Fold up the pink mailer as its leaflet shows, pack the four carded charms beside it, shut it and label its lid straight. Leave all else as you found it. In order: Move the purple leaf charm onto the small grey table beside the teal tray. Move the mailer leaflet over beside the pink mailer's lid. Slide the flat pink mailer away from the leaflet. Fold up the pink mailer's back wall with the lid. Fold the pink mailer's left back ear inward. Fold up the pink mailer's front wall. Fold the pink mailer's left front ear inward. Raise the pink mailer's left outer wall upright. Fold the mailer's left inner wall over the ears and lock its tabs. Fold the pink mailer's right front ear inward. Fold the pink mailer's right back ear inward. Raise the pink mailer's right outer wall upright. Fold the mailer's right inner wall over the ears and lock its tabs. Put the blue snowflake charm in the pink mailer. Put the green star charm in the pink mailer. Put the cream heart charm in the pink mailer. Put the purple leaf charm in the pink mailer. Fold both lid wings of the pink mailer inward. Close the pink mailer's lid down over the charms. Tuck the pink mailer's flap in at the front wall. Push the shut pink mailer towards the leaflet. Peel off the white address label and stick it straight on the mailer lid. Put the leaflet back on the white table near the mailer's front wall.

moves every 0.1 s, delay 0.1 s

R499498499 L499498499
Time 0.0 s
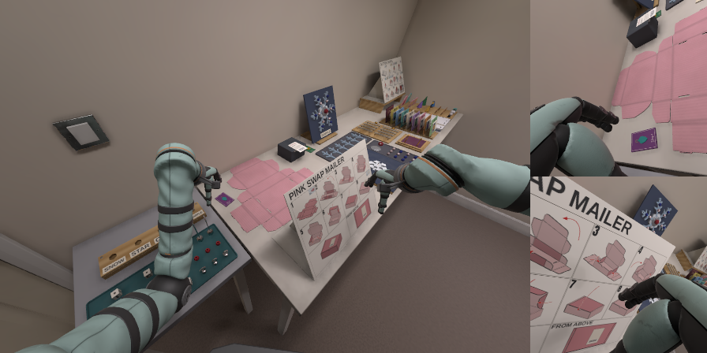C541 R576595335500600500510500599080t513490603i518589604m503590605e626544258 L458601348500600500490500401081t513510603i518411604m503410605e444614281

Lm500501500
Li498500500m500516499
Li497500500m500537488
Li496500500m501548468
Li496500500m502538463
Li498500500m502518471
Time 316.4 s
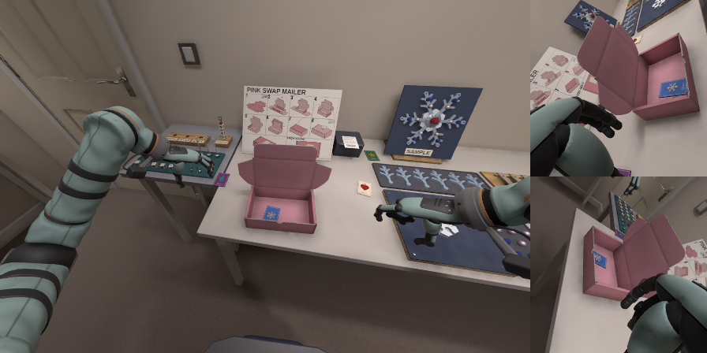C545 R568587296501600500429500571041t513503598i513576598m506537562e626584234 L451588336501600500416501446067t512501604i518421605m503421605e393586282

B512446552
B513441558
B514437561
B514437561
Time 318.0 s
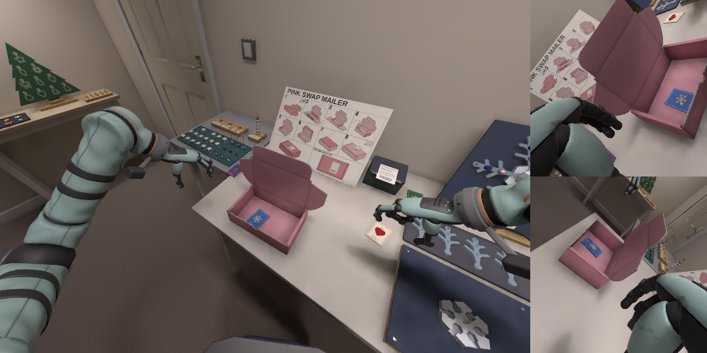C545 R567587296500600500429500570041t513503598i513576598m506537562e627583236 L450587336500600500416500446067t512501604i518421605m503421605e393586280

hold
hold
hold
R499499499e502497500 L499499499e498498500
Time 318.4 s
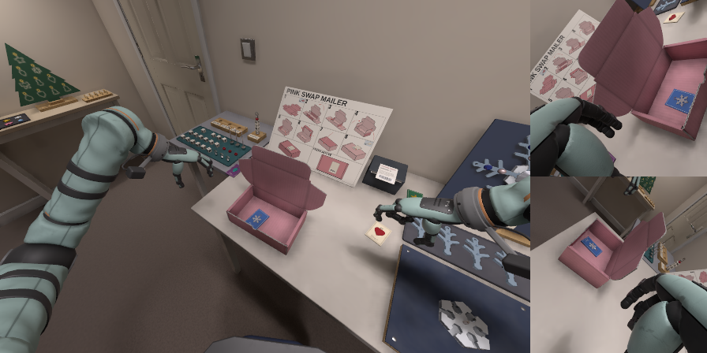C545 R567588296500600500429500570041t513503598i513576598m506537562e626583236 L450587336500600500416500446067t512501604i518421605m503421605e392586280

R500505500e514477491 L500505500e483485498
R500514500499500500500e522459485 L500515500e471476496
R500521500e519458485 L500522500499500500500e472478497
R500523500e512464488 L499523500e479484498
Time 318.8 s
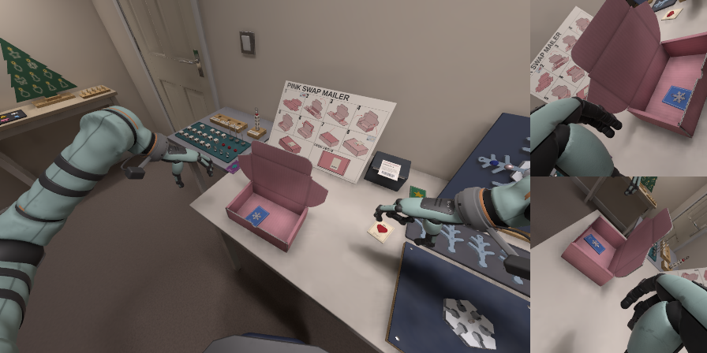C546 R567588294501600499429501570041t513503598i513576598m506537562e631569230 L450588334500600500416499446067t512501605i518421605m503421605e385576276

R500519499e506470491 L499519499e484488498
R500512498e501478493 L499511498501500499500e488489499
R500503497501500500500e499484495 L499502497e492487499
Re499490497 Le497490500
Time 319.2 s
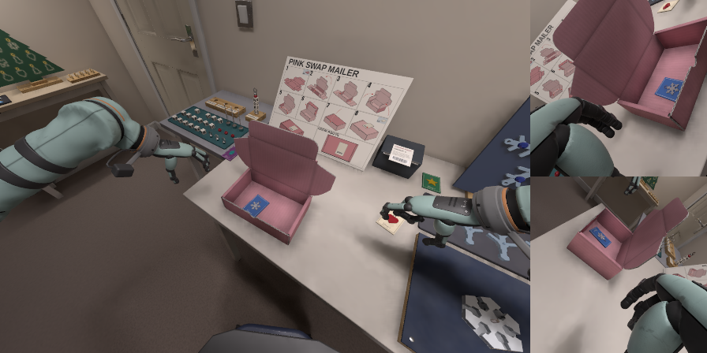C549 R566584287501600499429501570041t513503598i513576598m506537562e634544219 L449584327500600499416500446067t512501605i518421605m503421605e377558268

L500496498
hold
hold
R517504510502499499500
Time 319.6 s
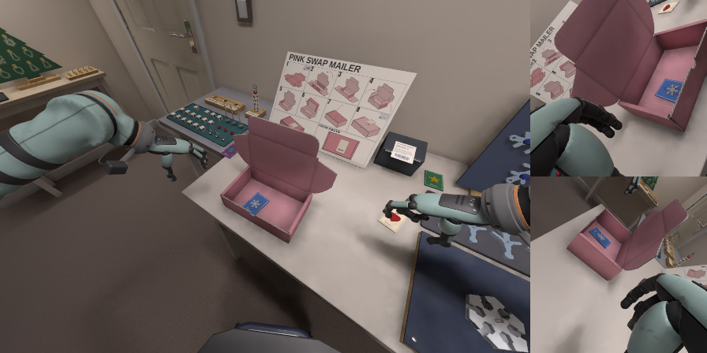C549 R566583287501600500429500570041t513503598i513576598m506537562e633541218 L449583326500600500416500446067t512501605i518421605m503421605e375554268

R534508521503499498500
R540510525504499497500
R541510525504498496500
R540510525504498496500
